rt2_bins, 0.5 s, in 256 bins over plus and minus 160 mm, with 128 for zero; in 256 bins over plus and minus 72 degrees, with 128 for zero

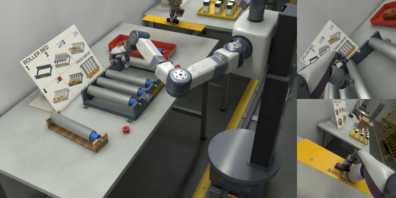R 595 -167 144, 21 1 -98, 6 -100 0, 9, tips 15 34 124, 24 58 125, 7 58 125, -10 43 56, -22 41 51. L 597 404 132, 14 11 -98, -99 5 -14, 61, tips 15 -9 124, 24 -85 126, 6 -85 126, -10 -40 66, -21 -39 59. Base. Camera -339 1569 1032, 44 -66 -60, -85 -52 -5

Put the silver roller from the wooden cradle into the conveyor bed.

0 128 128 128 128 128 128 255 128 128 128 128 128 128 128 128 128 128 128 128 128 128 128 118 199 128 120 120 163 101 128 128 128 128 130 127 128 129 128 128 128 128 128 128 129 128 128 128
